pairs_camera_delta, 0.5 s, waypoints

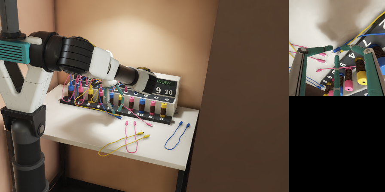R -160 79 1712, 16 93 33, 24 -36 90, 26, tips 0 -20 199, 17 10 199, -17 10 199. Base. Camera 864, 8 -90 -43

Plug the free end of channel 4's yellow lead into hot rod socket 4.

position x=+10 y=+13 z=+13 rotation rx=-0.2 ry=+6.7 rz=+2.9 grip=+1 index index_x=-1 index_y=+0 index_z=+0 middle middle_x=+1 middle_y=+0 middle_z=+0 | base forward=+0 left=-1 turn_left=+0.0
